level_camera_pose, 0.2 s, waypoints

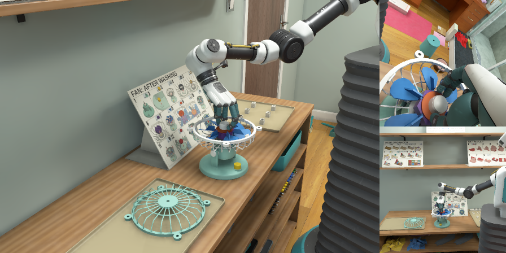R 104 458 1046, 0 100 0, 68 0 -74, 36, tips 15 21 124, 24 72 125, 6 72 125, -10 40 66, -21 39 59. Base. Camera 627, -1 41 91, 100 2 0
R526615511500600500568500426036t500500500i500500500m500500500r500500500l500500500 B500500500

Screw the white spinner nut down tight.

Rl499500500
